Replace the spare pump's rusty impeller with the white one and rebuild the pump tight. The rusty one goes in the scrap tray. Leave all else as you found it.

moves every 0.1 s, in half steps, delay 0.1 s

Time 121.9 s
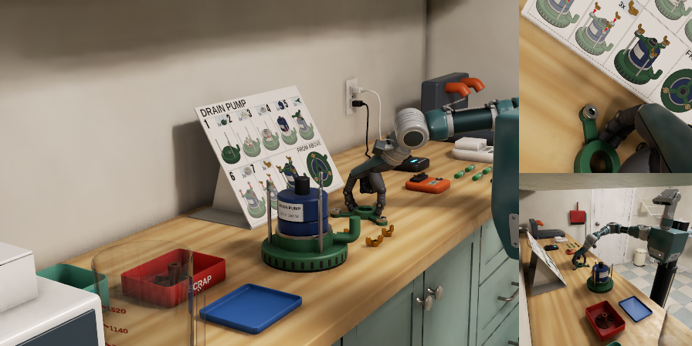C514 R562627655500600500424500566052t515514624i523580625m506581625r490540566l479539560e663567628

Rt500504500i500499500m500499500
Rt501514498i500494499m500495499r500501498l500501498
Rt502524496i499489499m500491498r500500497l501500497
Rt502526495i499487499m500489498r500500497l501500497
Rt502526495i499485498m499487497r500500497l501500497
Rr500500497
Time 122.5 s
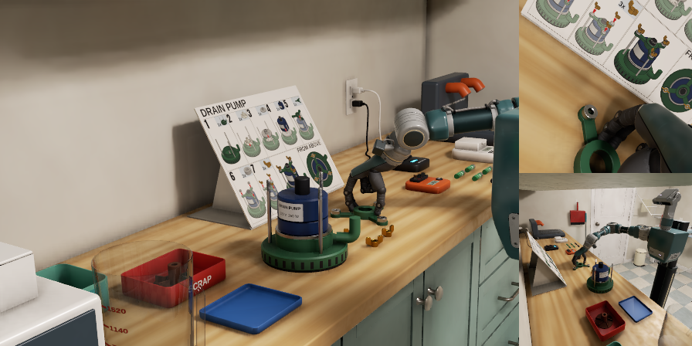C514 R562627655500600500424500566048t515516624i524579625m507579625r490540563l479539557e663567628

Rr500500497l500500498
Rr500500497l500500498
hold
R500496497r500501498l500501498
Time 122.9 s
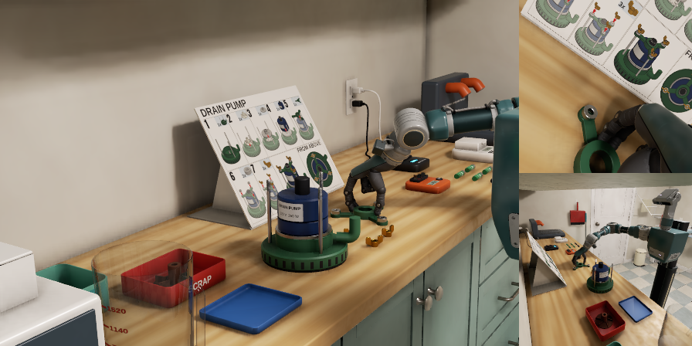C514 R562627655500600500425500566048t515516624i523579625m506579625r491540559l479539554e663567628

R500484497
R500462494
R497430492t502526494r499501498l500501499
R495402488
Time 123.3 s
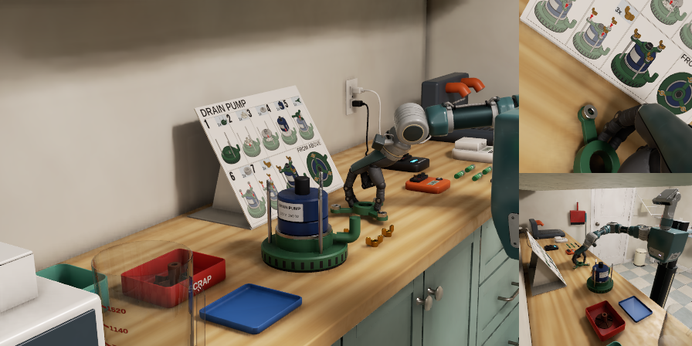C514 R562622655500600500424500566048t515516624i523579625m506579625r491541558l479540552e664566628

R488390477
R480392465r500502499l500501499e480470504
R470400448e468464507
R462410436e458468509
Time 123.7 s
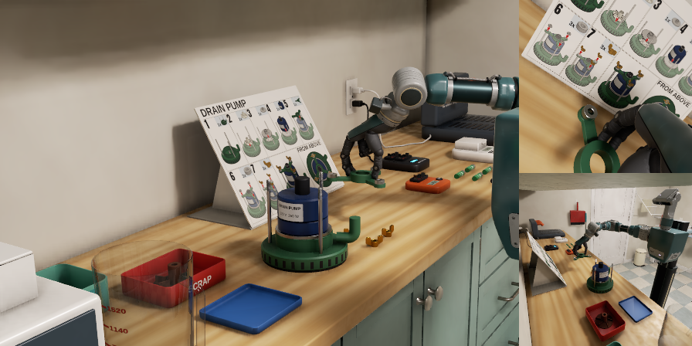C514 R559601650499600500425499566048t515516624i524579625m506579625r490542556l478542551e662561628

R454424424e447474510
R448438416e440470509
R445454411501498498500
R443464407
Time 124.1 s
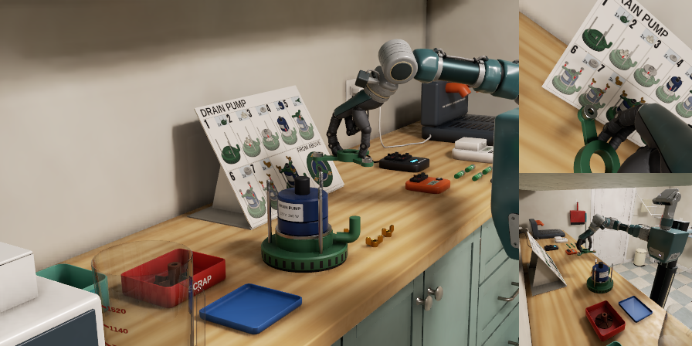C514 R549587635499600500425500566048t515516624i524579625m506579625r490543556l478542551e651555630

R441476402
R440482401
R440490401e413478491
R440494401e412476486
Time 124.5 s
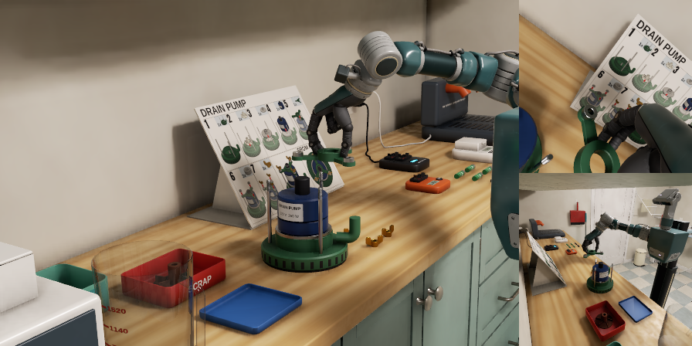C514 R537582616500600500424500565048t515516624i524579625m506579625r490543556l478542551e634550631

R441498402
R443500409
R456502428
R471502451
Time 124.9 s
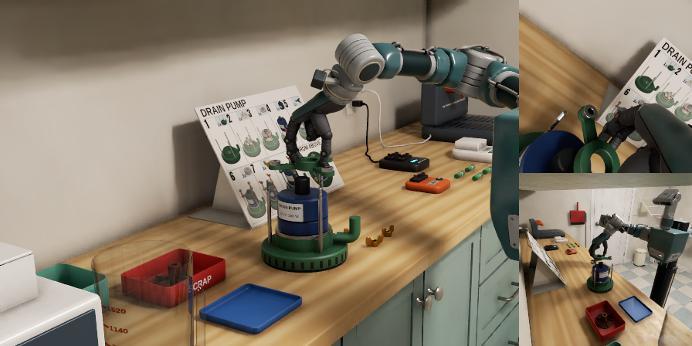C514 R525583597500600500424500565048t515516624i524579625m506579625r490543556l478542551e616546627

R487500476
R498500490
hold
hold
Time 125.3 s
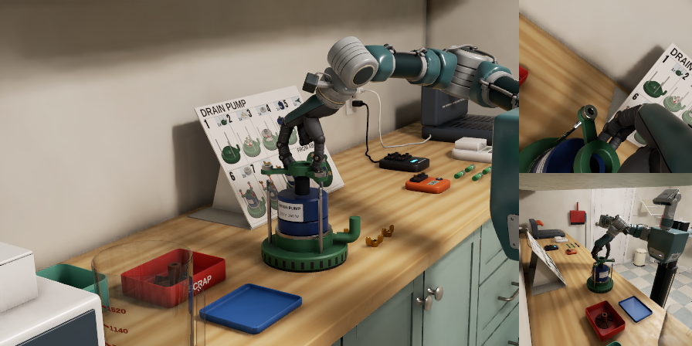C514 R523583593500600500424500565048t515516624i524579625m506579625r490543556l478542551e609546624

hold
R500502497498504499500
R500504497498506499500
R500508497
R500510497
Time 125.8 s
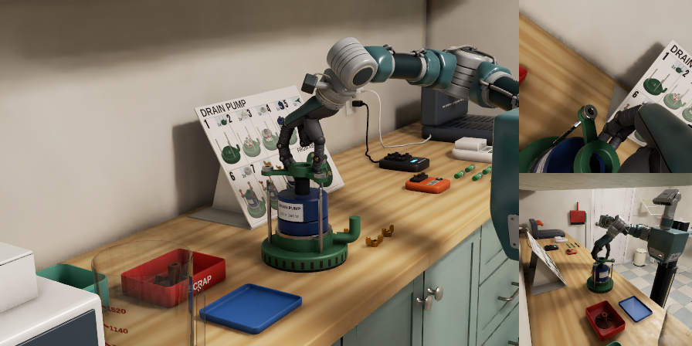C514 R523584593500600499425501567048t515516624i524579625m506579625r490543556l478542551e609546624

R503510497
R501510498
R500508497
R501510496
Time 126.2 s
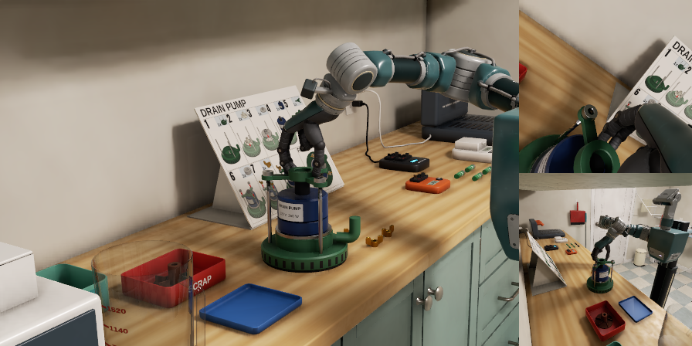C514 R523586593500600499426500567048t515516624i524579625m506579625r490543556l478542551e609547625

R501510496
R501512496e500502500
R501510496
R501510496
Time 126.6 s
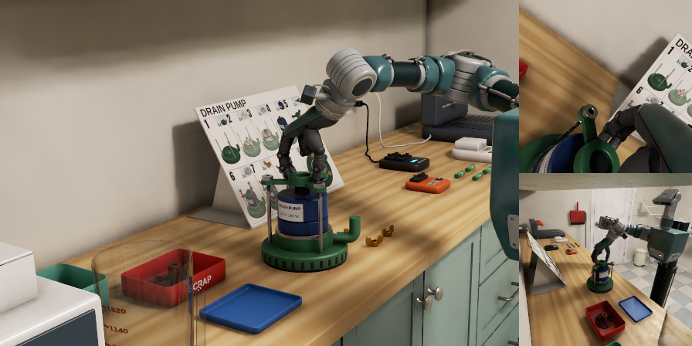C514 R522589593500600499426501567048t515516624i523579625m506579625r490543556l478542551e609548625

R500510497
R500510497
R500510497
R501510496
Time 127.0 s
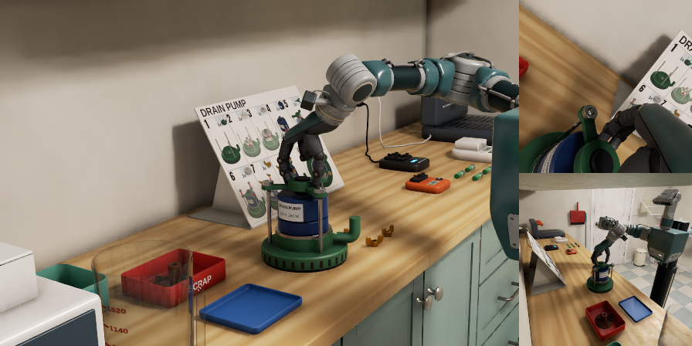C514 R522591593500600499426501567048t515516624i523579625m506579625r490543556l478542551e609549625

R501510496
R500508497
R500504497
hold
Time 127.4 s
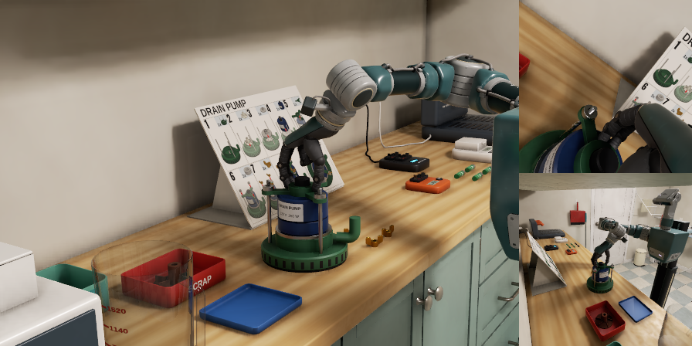C514 R522593593500600499426500567048t515516624i523579625m506579625r490543556l478542551e609550625

hold
Rt501513498i499493499m500493499
Rt500501500i500501500m500500501
Rt500499500m500501500
R503496497t500499500i500502500m500502500
R503474497501502498500t500499500i500502500m500502499
R504452498t500498500i500503500m500503500
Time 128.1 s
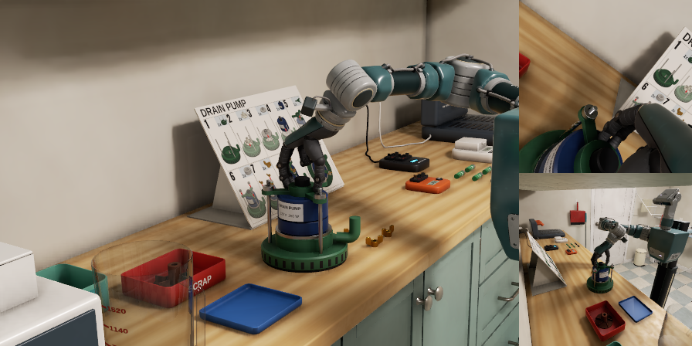C514 R523593593500600499426501567052t515514624i523581625m506581625r490543556l478542551e609550625

R521444503502506501500t500492500i500507500m500506500r500498504l500499503
R546452511500512500500t500503500i500497500m500497500r500497510l501497509e536474507
R578470522500518500500t500511500i500489500m500490500e562484516
R599490529500520500500m500488500e578498519
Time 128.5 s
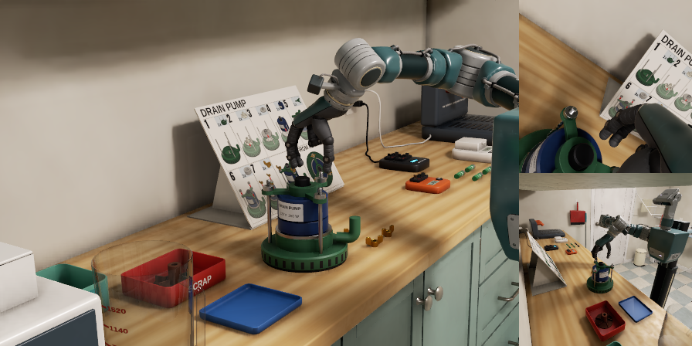C514 R529583595500600500430500571055t515512624i523582626m506582625r490540563l479539557e612546625

R607510531500522500500t500511500i500489500m500489500r500500502e591512523
R605524532501522498500t500505499i500497499m500498499e591514517
R593550527500524497500t500499500i500498500m500499500
R578572522500524497500t500499500
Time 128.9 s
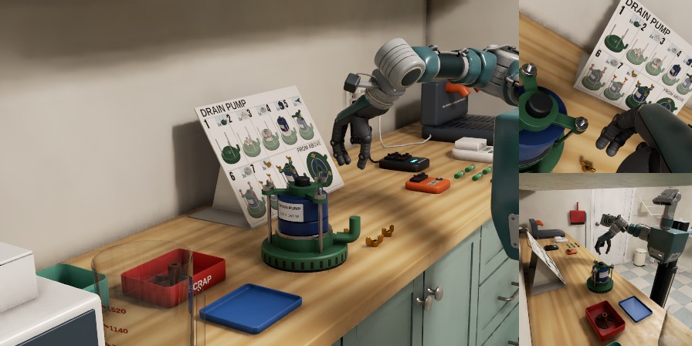C514 R550586602499600500442499581032t515524624i524571625m506572625r490540566l479539560e630546629

R549594513501522498500t501508498i500495499m500494499r500500499l500500499
R525606505501522498500t500501500i500498500m500498500r500501500l500501500
R507612501500522500500t500504500i500498500m500498500r500501500l501500500
R501604498500520500500t500510498i499494499m500495499r500500498l500500498e480546502
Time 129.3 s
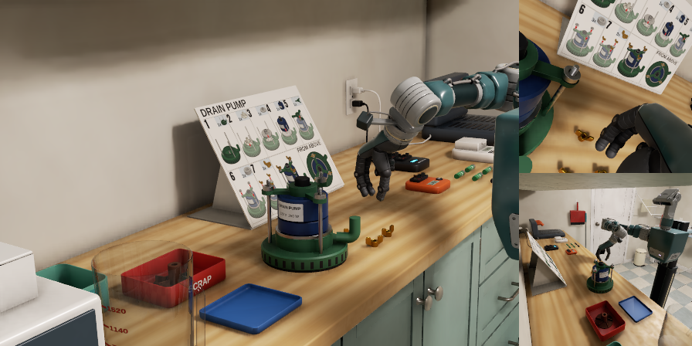C514 R559605605500600500456500590027t515526624i524568625m506569625r490541566l479539559e637555631

R500578497500516500500t500501500i500499500m500499500r500499500l500499500e483534501
R501548496500510500500t500496501i500502501m500501501l500500501e490520499
R503522497
hold
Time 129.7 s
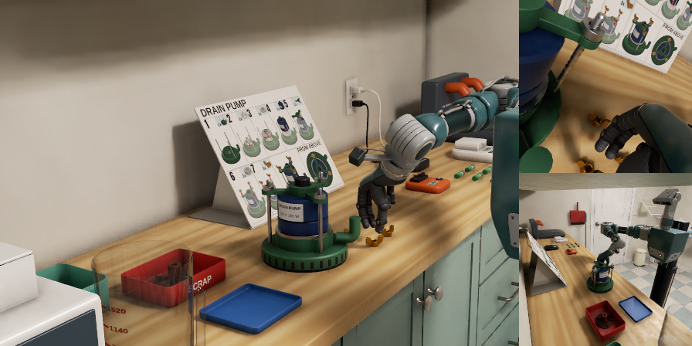C514 R560620604500600500465501594025t515528624i523568625m506568625r490540566l479539559e634563631

R500498497
hold
R498502499
R498518499
R500534500503500500500t500503500i500496500m500497500
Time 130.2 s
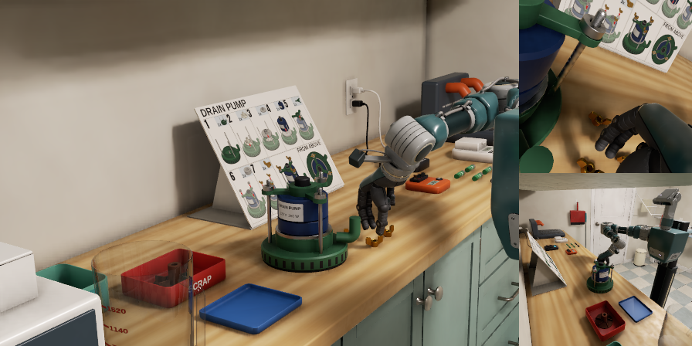C514 R559621605500600500465500594027t515526624i523568626m506568626r490540566l479539560e634563631

R500538500t500505500i500494500m500494500
R498528499t500505500i500493500
R500514497t500504500i500493500m500494500
Rt500504500i500493500m500494500
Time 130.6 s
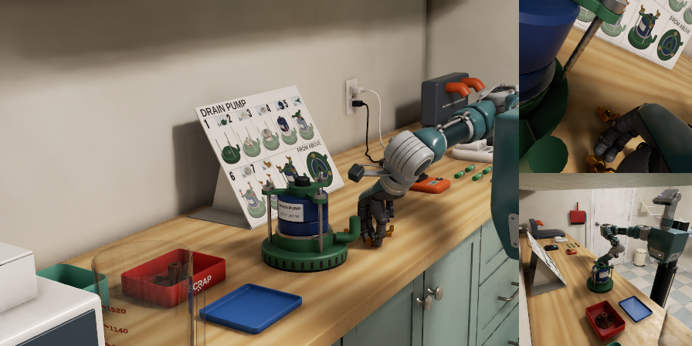C514 R559628605500600501465499594017t515530624i523562626m506563626r490540566l479539560e633567631

Rt500504500i500493499m500494499
Rt499504500i500493499m500494499
Rt500502499i500498499m500498499
Rt500507498i499497499m500498499r500501499l500500498
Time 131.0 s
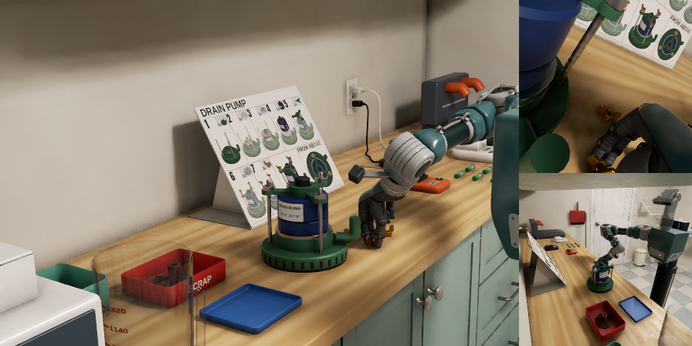C514 R559628605500600501465499594009t515532625i524555626m506557626r490540566l479539560e633567631

Rt501510497m500497498r500500497
Ri499496499m500496498l501500497
Rm500495498r500500497
Rr500500497l501501497
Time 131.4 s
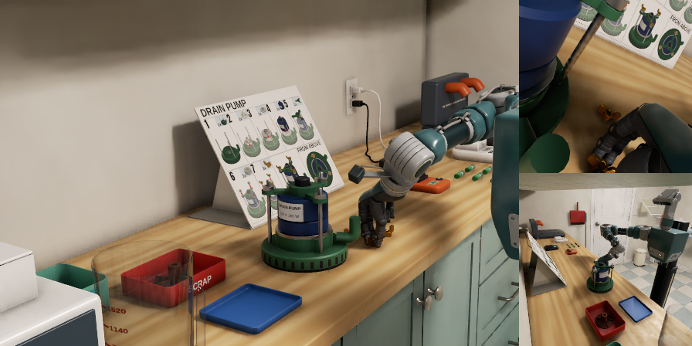C514 R559628605500600501465499594008t515534624i524555626m507558626r490540563l479539557e633567631

Rr500500497
R500488497
R500470497500498500500m499495498r500501497l500500498
R500442497500490500500
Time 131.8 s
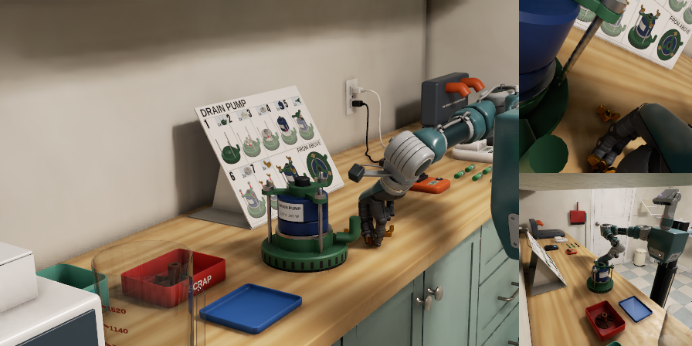C514 R559626605500600501465499594008t515533624i524555626m507558626r490540560l479540554e633567631

R497418497500480500500
R493404496500474500500r499501499l500501499e531446500
R484400497500472500500
R474400496500472500500
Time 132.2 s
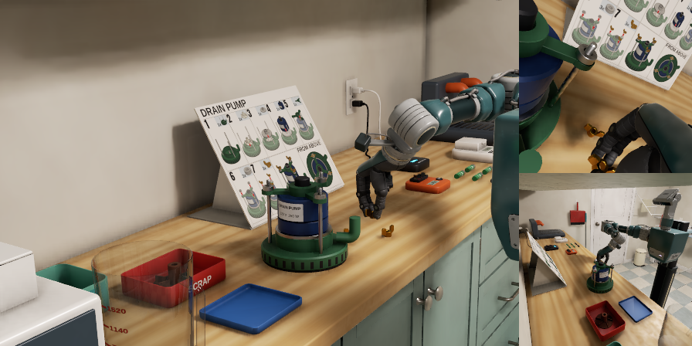C514 R558610605500600501452499588008t515534624i524555626m506558626r490541558l479541553e637560632

R464404499498472499500r500501499l500501499
R448412500498472499500
R433424501500472500500
R421446501502472501500e457476495
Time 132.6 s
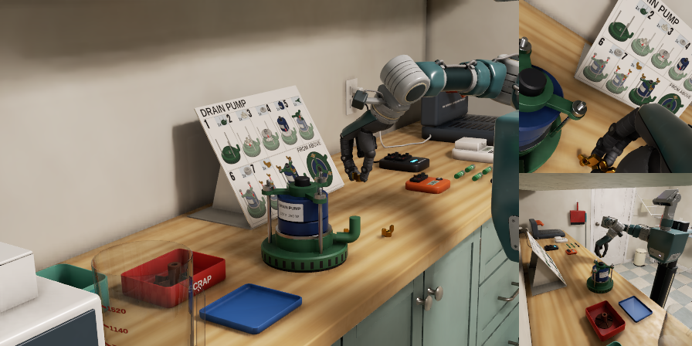C514 R549591605501600500435500576008t515534624i524555626m506558626r490542557l478542552e637551631

R418466501499474502500e453484494
R432486500499480502500
R453502499502486501500
R477506499
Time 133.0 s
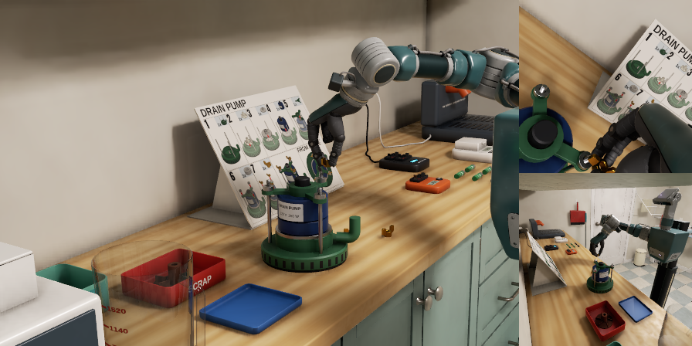C514 R534585606501600500424501565008t515534624i524555626m506558626r490542557l478542552e627547629

hold
R500500497
R501500496499500502500
hold
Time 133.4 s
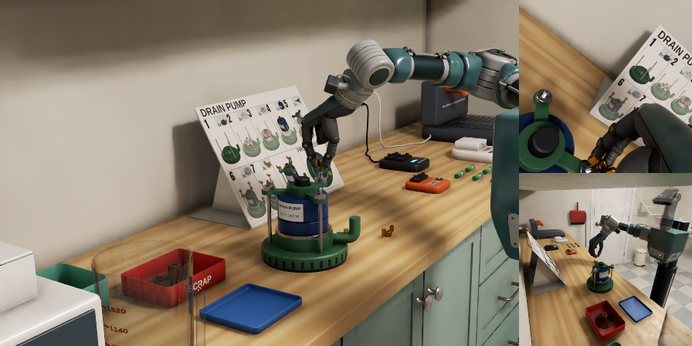C514 R532586606500600501423500563008t515534624i524555626m506558626r490542557l478542552e625548629

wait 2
R497502497
R497506497
R497510497
R500510497
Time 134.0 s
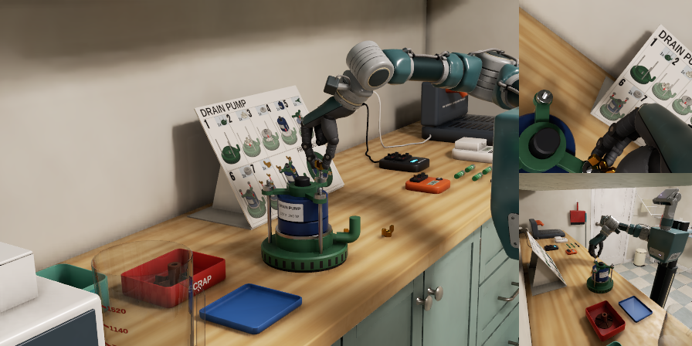C514 R532587606500600500423500563008t515534624i524555626m506558626r490542557l478542552e625549629

R500508497
R501508496
R501508496
R500510497
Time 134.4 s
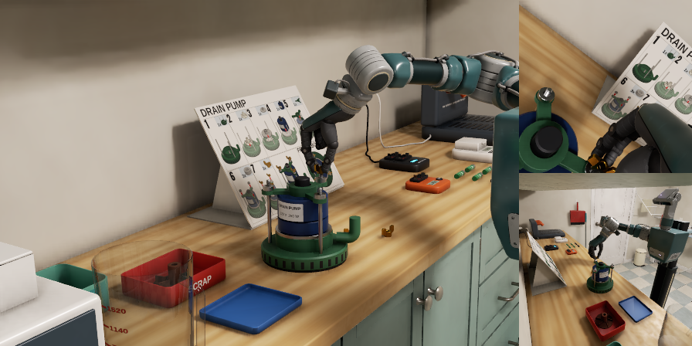C514 R532589606500600500423500563008t515534624i524555626m506558626r490542557l478542552e625550629

hold
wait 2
R500500497t501506498i500498499m500497499
R500498497t500502500i500499500m500499500
Rt500499500i500501500m500501500
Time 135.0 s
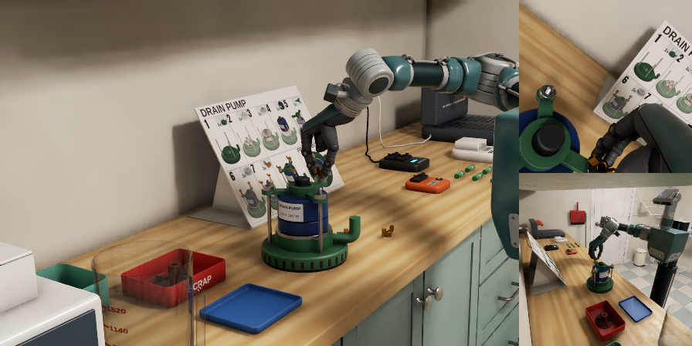C514 R532590606500600500423500563008t515533624i524554626m506557626r490542557l478542552e625550629

R500496497t500499500i500502500m500501500
Rt500499500i500502500m500502500
R500492497t500498500i500503500m500503500
R501476496t500495500i500507500m500506500r500500501l500499501
R505460497t500492500i500512500m500509500r500500503
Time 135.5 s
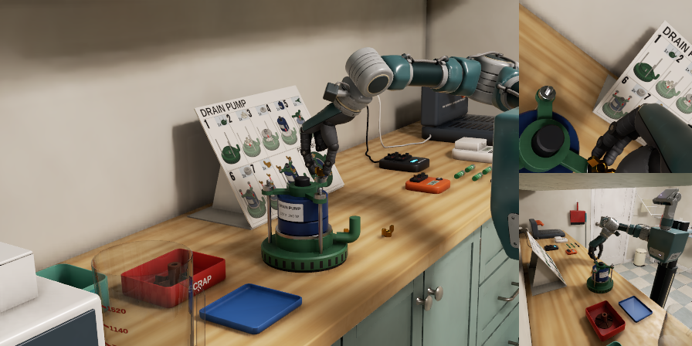C514 R532589606500600500423500563013t515530625i524557626m506560626r490542557l478542552e625550629

R521460503t500495500r500499504l501497503
R543470511t500499500r500497504l500499502
R574486524r500497504l501499506e583500508
R599496532
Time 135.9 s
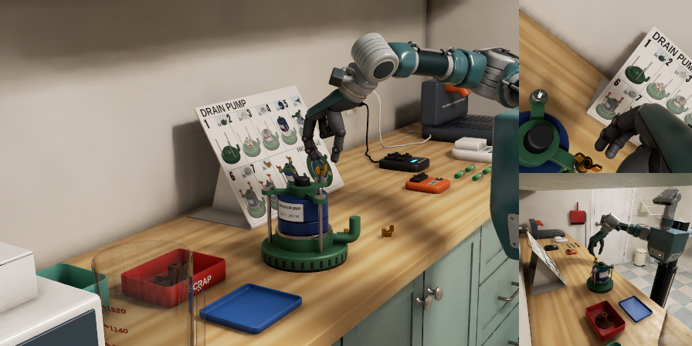C514 R536582607500600500423500563029t515524625i524568626m506568626r490540561l478539554e629548630

R610510534r500500502
R609524533
R593548530r500501501l500500501
R577570524r500501501
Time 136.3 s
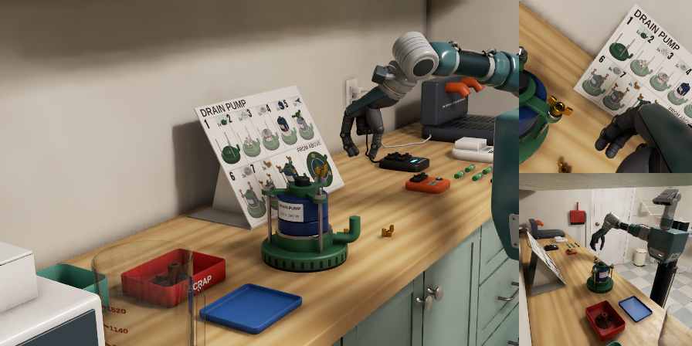C514 R557584615499600500423499563028t515525625i524569626m506569626r490539564l479539559e653552630

R551594514r500501501
R528606508r500501501
R509612502
R501606498r500500501e507524498
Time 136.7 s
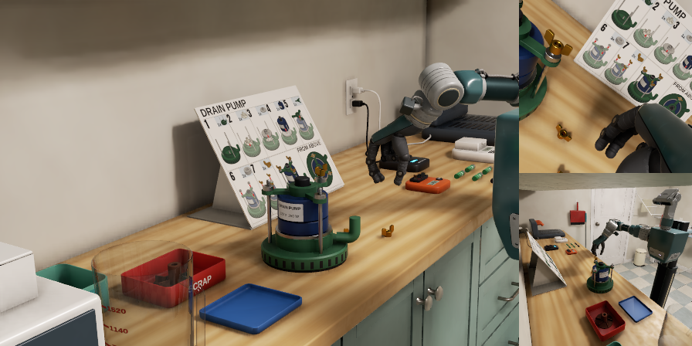C514 R569602619500600500423500563028t515525625i524569626m506569626r490540565l479539560e668560626

R500580497e503512500
R500550497e501506498
R501522498e504504498
Re503506497
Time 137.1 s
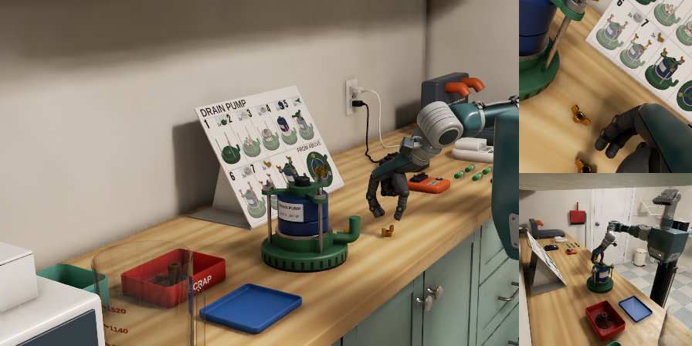C514 R569619619500600500422500563028t515525625i524569626m506569626r490540566l479539560e669564626

hold
hold
hold
hold
R498516499500510500500
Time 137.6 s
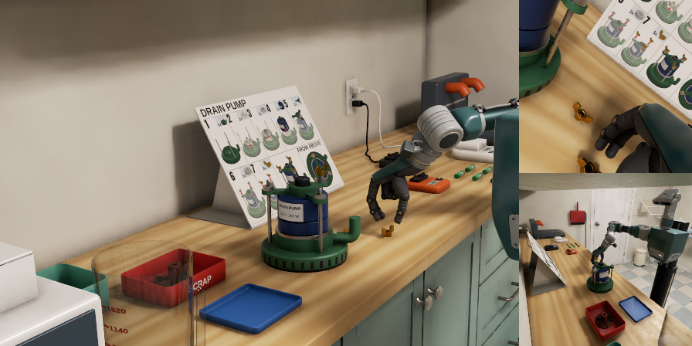C514 R569620619500600500422500563028t515525625i524569626m506569626r490540566l479539560e669564626

R498534499500518500500t500504500i500497500m500496500
R498540499500516500500t500506500i500494500m500494500
R500532500t500506500m500494500
R501518498t500505500i500494500m500494500
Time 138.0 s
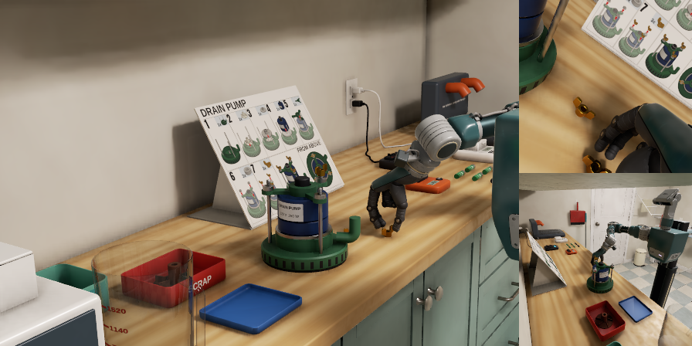C514 R569625619500600500428500570022t515528625i524566626m506565626r490540566l479539560e666566627

Rt500505500i500494500m500494500
Rt500505500i500494500m500494500
Rt500506500i500494500m500494500
Rt500504499i500498499m500498499
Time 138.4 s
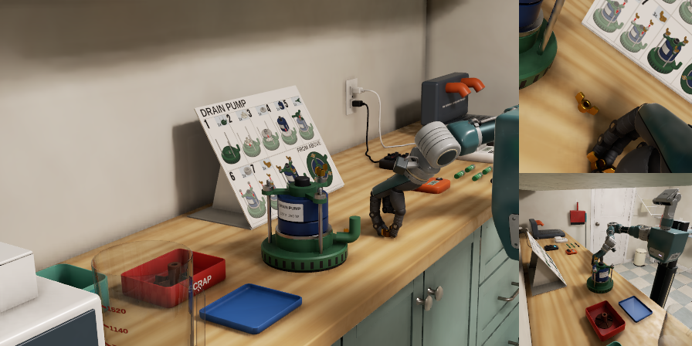C514 R569628620500600500429500570010t515533625i524559626m506558626r490540566l479539560e666567627

Rt500509497i499497498m500497497r500500498l500500498
Rt501510496i499497498m500496497r500500497l501500497
Rt501511497i499494499m500494498r500500497
Ri499494498r500500497l501500497
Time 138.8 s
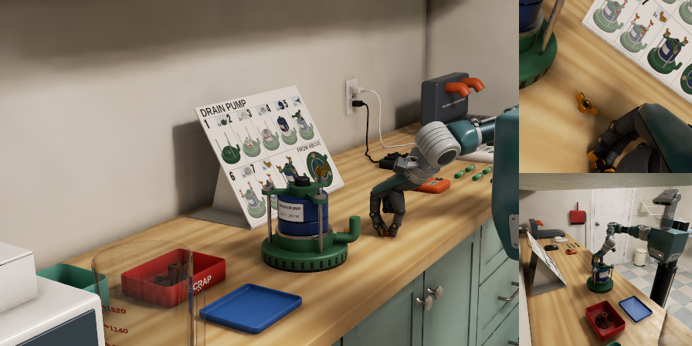C514 R569628620500600500429500570008t515535625i524559626m506558625r490540564l479539558e666567627

Rt500509497i499493498r500500497
R500496497t499507498i499495498m500496498r500500497l500500498
R500484497l500501498
R498464496r500501498
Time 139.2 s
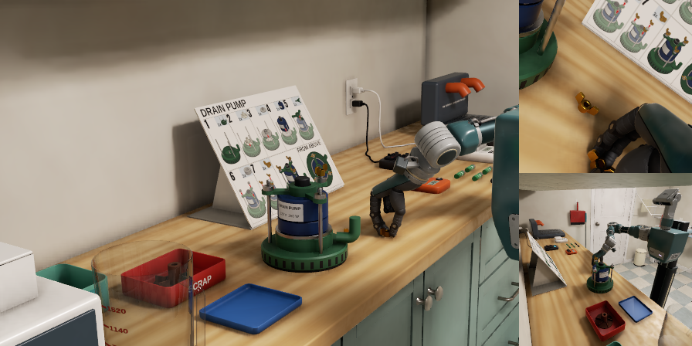C514 R569628620500600500429500570008t516535625i525558626m506557626r490540561l479539555e666567627

R497434495501498498500t500508498m500497499l500501499
R494408495
R487394491500496500500
R478392486t500509497r499501500e476464506
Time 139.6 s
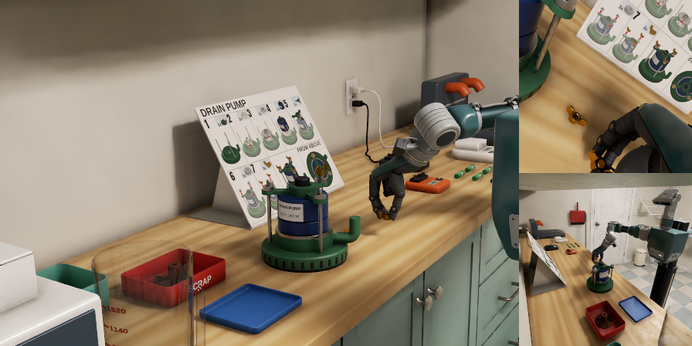C514 R568616619500600500428500570008t515534625i524557625m507557626r491541559l479541553e666564627

R463394482500496500500t500510497m499496498r499501499e457456510
R450400478l500500499
R434414470r500501499
R422430465500498500500t500508498
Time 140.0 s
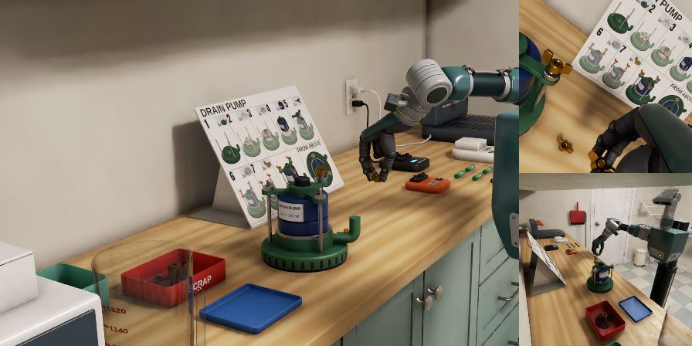C514 R561594617500600500427500568007t516535625i525558626m506557626r490541558l479541553e657556629

R409450459500496500500t500507498
R402466458500496500500r500500501l500500501
R397482457500496500500e391472489
R397492457
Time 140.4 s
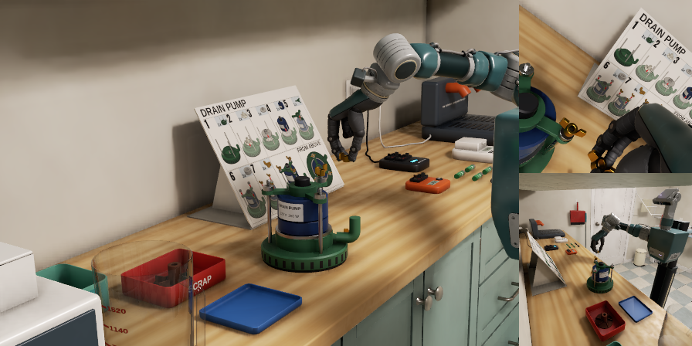C514 R543583609500600500425500566008t515534625i524558626m506557626r490542558l478541553e635549630

R396500456502498501500
R396504456502498501500t501509498
R399506455502496501500t501510497r500500499l501500499
R406508459i498495498
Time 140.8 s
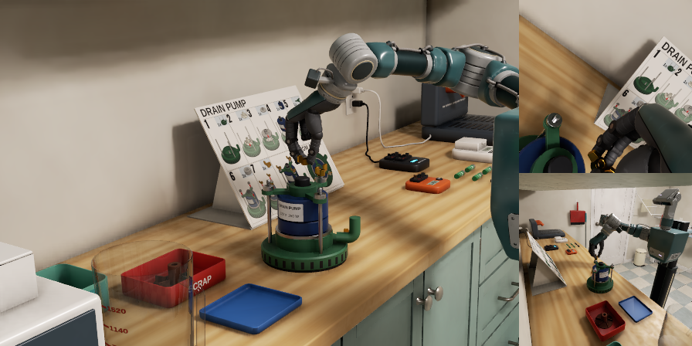C514 R522583601501600500424501565008t516534625i524558626m506557626r490542559l478541553e612546625

R428514467r500501498l500501499
R454516479i498494498m500496498l500501499e463504482
R479510490499498502500
hold
